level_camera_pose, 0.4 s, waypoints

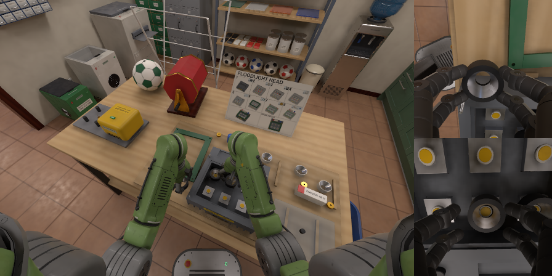R 114 683 314, 0 100 0, -91 0 41, 53, tips 18 -35 146, 18 35 146, -18 34 146, -18 -35 146. L -105 662 290, 0 100 0, 41 0 91, 36, tips 18 26 146, 18 -26 146, -18 -26 146, -18 25 146. Base. Head 0 52. Camera 789, 0 79 62, 100 0 0
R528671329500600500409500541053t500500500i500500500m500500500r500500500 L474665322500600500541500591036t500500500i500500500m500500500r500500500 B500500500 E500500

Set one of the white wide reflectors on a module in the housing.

R548661328500600500409500541054t500500501i500500501m500500501r500501500 L496661322500600500541500591021t500493498i500512497m500510497r500490497
